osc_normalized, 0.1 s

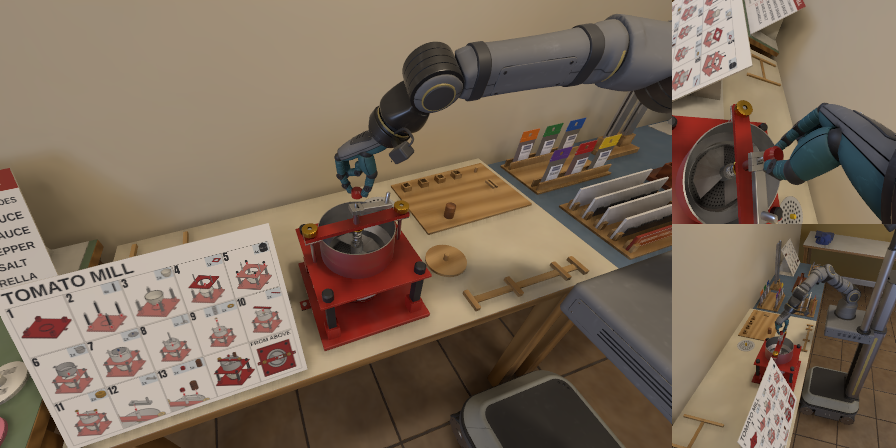R 400 494 1076, -2 -2 -100, 71 71 -3, 7, tips 13 24 104, 13 51 105, 5 37 53. Base. Camera -19 644 1409, 71 -18 -68, -30 -95 -6

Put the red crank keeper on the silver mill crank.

[0.003, 0.003, -0.022, 0.000, 0.000, 0.000, 1.00, 0.000, 0.000, 0.000, 0.000, 0.000, 0.000, 0.000, 0.000, 0.000, 0.000, 0.000, 0.000]
